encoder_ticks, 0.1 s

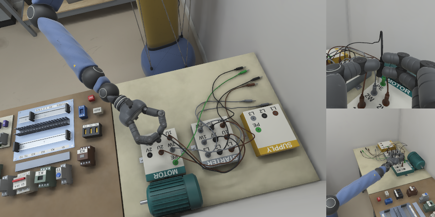R joints 34 49 -43 89 -3 3 143, 1013 -300 194, 85 52 -5, 52 -85 5, 3, tips 0 -13 157, 15 12 159, -15 13 159. Torso joints 810. Camera 1202 -290 846, -40 4 -92, 31 95 -9
2430,2600,1555,3066,2009,2085,3676,3,0,-13,157,15,12,159,-15,13,159,810

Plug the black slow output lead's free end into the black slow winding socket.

2393,2596,1548,3041,2044,2129,3654,0,0,3,147,15,-1,151,-15,-1,151,808
